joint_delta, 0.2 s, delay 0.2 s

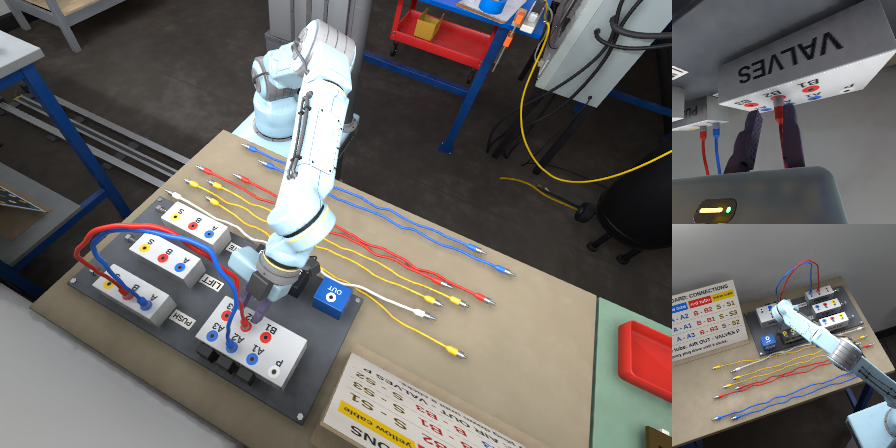R joints -53 49 -35 67 -12 49 33, 685 340 88, 59 -12 -80, 21 98 1, 26. Torso joints 412. Camera 833 500 665, -54 -17 -82, -43 90 9

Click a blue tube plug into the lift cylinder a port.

R458440507547453567428501
